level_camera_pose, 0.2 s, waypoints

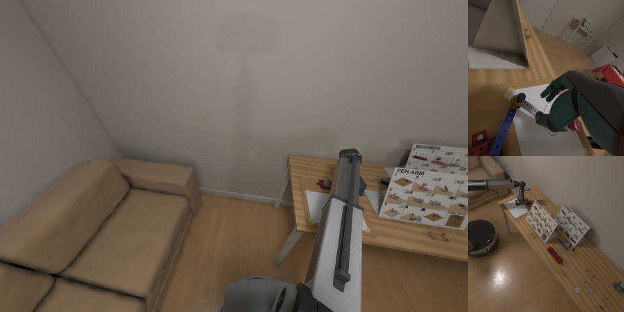R 674 759 519, 1 100 4, 50 3 -86, 30, tips 15 25 122, 24 70 123, 7 70 123, -9 32 77, -18 32 68. Base. Camera 872, 0 68 73, 100 0 0
R669690380501600504550503414030t500500500i500500500m500500500r500500500l500500500 B500500500

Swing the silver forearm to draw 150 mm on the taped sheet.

R668678379501600504550502414030l500500501
